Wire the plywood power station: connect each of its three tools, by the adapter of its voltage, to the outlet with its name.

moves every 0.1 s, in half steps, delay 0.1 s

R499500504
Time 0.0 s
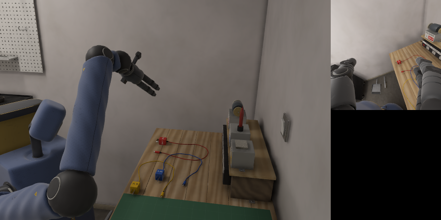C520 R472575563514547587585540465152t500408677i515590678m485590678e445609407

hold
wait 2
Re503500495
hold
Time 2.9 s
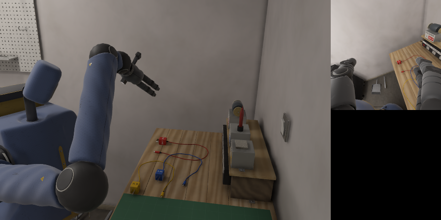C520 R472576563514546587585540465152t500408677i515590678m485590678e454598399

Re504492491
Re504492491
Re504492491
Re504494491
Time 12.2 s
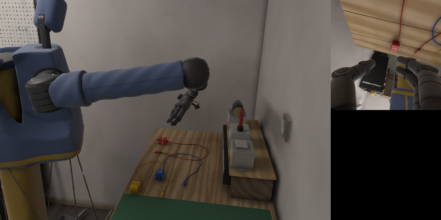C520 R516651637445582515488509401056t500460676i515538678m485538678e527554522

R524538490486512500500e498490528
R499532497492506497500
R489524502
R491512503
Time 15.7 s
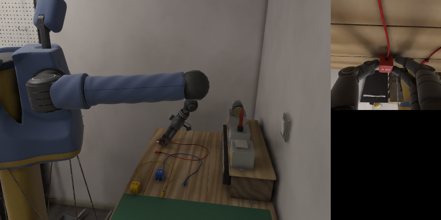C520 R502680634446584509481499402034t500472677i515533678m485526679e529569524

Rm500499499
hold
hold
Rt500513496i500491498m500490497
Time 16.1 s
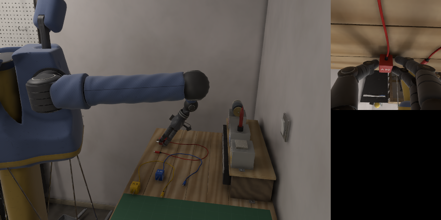C520 R502680634446584509481498402036t500471677i515533678m485526678e529569524

Rt500525490i500481495m500480493
Rt500534484i500473491m500472489
Rt500530485i500478493m500471488
Rt500530486i500478493m500470488
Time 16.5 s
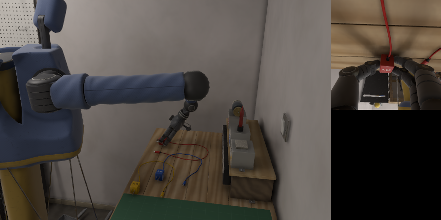C520 R502680635446584510481499402028t500476675i515528676m485525678e529570523

hold
hold
R496484502501506498500
R497466501501512498500
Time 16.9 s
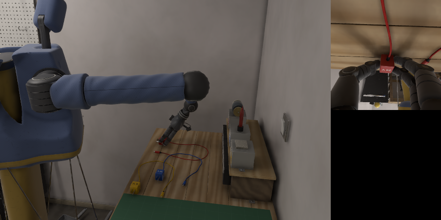C520 R502679635446584511479499402027t500476675i515528676m485525678e529570522

R503448495501522498500t500527488i500480494m500471489
R507438490502534501500t500522491i500484496m500475491e497496420
R515454479502548501500t500523491
R524476468500556500500t500527488i500481494m500472489
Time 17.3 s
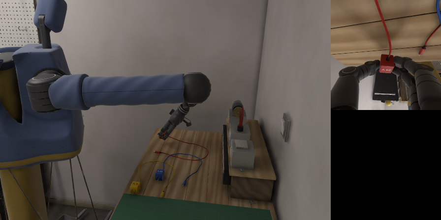C520 R504669632451584524455500411028t500476675i515527677m485525678e528569505

R530492464500562500500t500530486i500478493m500470488
R530496464502564501500
R529500462502566501500i500479493
R529500462500566500500e467530397
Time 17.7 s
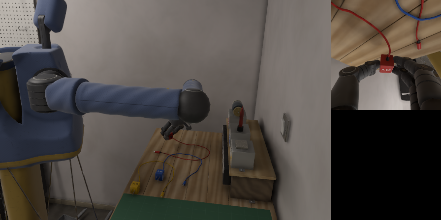C520 R510668626465584542423500437027t500476675i515527677m485525678e524577486

R530500464500564500500
R528498466500564500500
R530498464500566500500
R530500464500566500500
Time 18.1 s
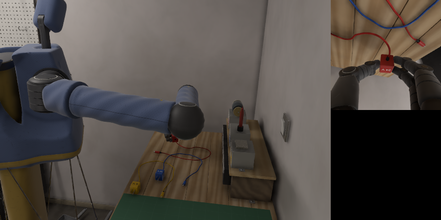C520 R519668617493584554401499488027t500476675i515527677m485525678e516583463

R528500466500564500500e479508456
R528498466500564500500e485498473
R529498469500566500500e492500487
R530498467498566499500e501500498
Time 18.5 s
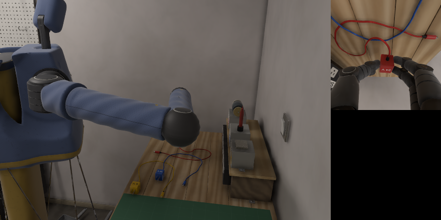C520 R527668609519583552407498536027t500476675i515527677m485525678e513584457

R530498467498564499500e508490513
R529500469498566499500e519480533
R529498469498566499500e525474549
R531500470498566499500e529472564
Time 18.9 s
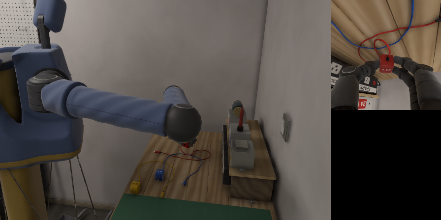C520 R533669602539583540431498572027t500476675i515527677m485525678e515582460

R532498471498566499500
R531498470496566499500e534458594
R529498472496564499500e531420607
R531498473496562499500e523388614
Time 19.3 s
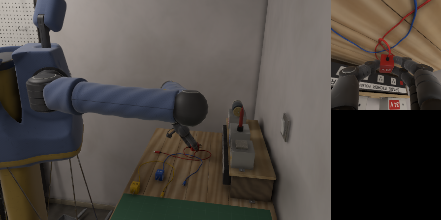C520 R542669593554583515478497598027t500476675i515527677m485525678e523569481

R538500473496554499500e512392598
R545498478497542501500e501402579
R543504481497526501500m500469487e496432551
R537504489497512501500e495454525
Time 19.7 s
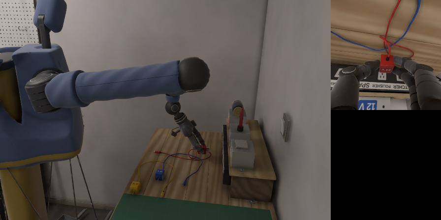C520 R551670588555583496509498600027t500476675i515527677m485525678e524549498

R526502494e495468511
R516500499e495478507
R504498501e497490501
Rt500526489i500483495m500473489
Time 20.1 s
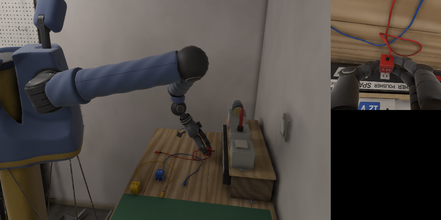C520 R556671587555583495511499599027t500476675i515527677m485525678e523543500

Rt500520492i500487496m500477491
hold
hold
R512496501500498500500
R527496499502496501500
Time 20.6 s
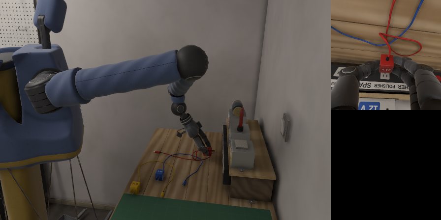C520 R556671587555583495511499599028t500475675i515527677m485525678e523543500

R533496498502496501500
R530494499502496501500
R524494500
R520496499
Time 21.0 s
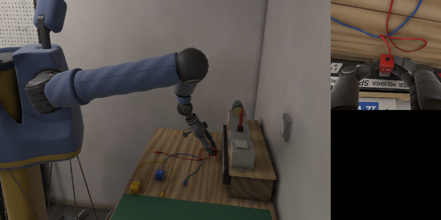C520 R564671586554584498508498600028t500475675i515527677m485525678e522545494

R514496500
R510496500
hold
Rt500524491i500484496m500474490
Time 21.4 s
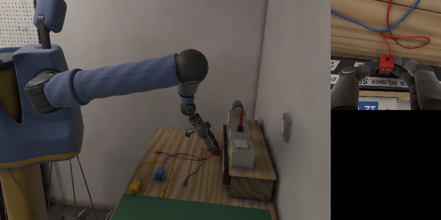C520 R566671586554584498508498600028t500476675i515527677m485525678e522545493

Rt500527488i500482494m500471488
Rt500530486i500479493m500469486
R502498501e501498503
R507498500
R514498497t500530487m500469487
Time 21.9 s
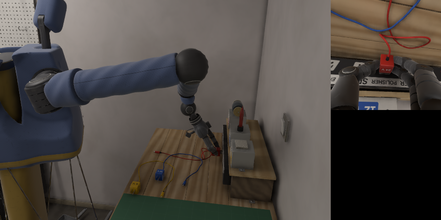C520 R567671586554584498508498600027t500476675i515527677m485524678e522545494

R519498496
R522498496
R524500497
R524500497t500531485i500478492m500473489
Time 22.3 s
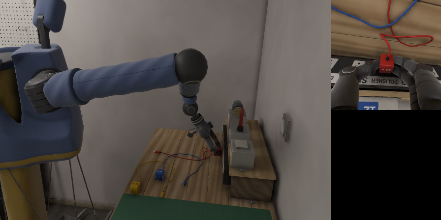C520 R569671585554584498507498600027t500476675i515527677m485524678e522545493

hold
hold
R507498500
R500496500t500524490i500483495m500479493
R500496500t500508497i500494498m500492498
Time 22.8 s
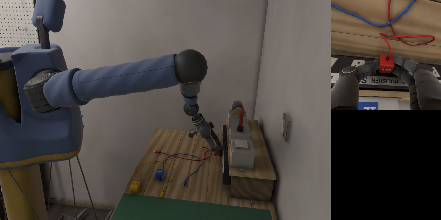C520 R569671585554584498508498600027t500476675i515527677m485525678e522546493

R500496500t500499500i500501500m500501500
Rt500498500i500502500m500502500
Rt500497500i500503500m500503500
hold
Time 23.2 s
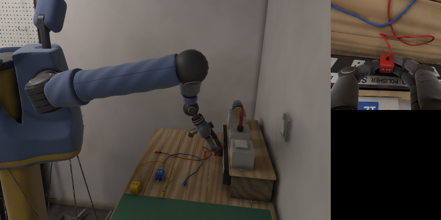C520 R569671585554584498508497600032t500474675i515529677m485527678e522545493

Rt500498500i500502500m500502500
Ri500499500m500502500
R496496502i500498500m500502500
R483488503497498501500m500502500
R468476504493496503500m500501500
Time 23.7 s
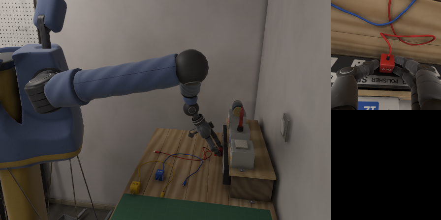C520 R569670585554584498508498600036t500471675i515530677m485529678e522545493

R452466506491494506500e495472514
R442460506488490506500t500495500i500503500m500504500e493464517
R436464502483484510500t500490501i500508501m500508501e493464517
R437472493479480517500m500508500e487448525
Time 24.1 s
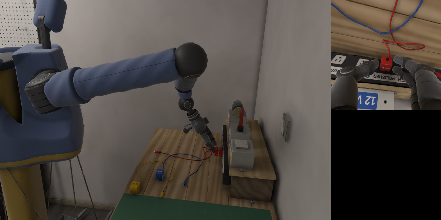C520 R561665586552586496502504600037t500470675i515530677m485530678e521539496

R441484486475478519500t500494501i500506501e484438533
R448494481474476521500t500497500i500503500e488456528
R450498480474474521500t500498500m500501500e495478518
R453498480474474521500e497486518
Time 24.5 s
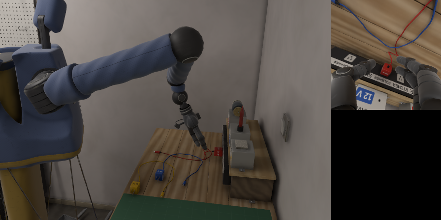C520 R547661582541590487481522596054t500461676i515538678m485538678e517526502

R453498480474474523500e498490520
R452500481476474525500e492472533
R453498480477474523500e485456539
R452496479478474524500e488468531
